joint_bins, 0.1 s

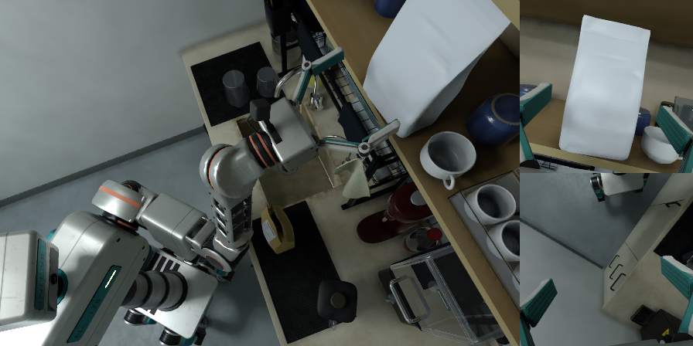R joints 149 23 -106 70 -106 154 165, 441 -190 1484, 0 1 -100, 0 100 1, 144. L joints 100 -3 19 83 106 76 -36, 590 581 1756, 62 76 21, 78 -63 -1, 144. Torso joints 374. Camera 603 249 2186, -24 29 -93, 90 42 -10

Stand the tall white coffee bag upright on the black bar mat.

128 128 128 128 128 128 128 255 129 131 128 120 128 123 138 255 128
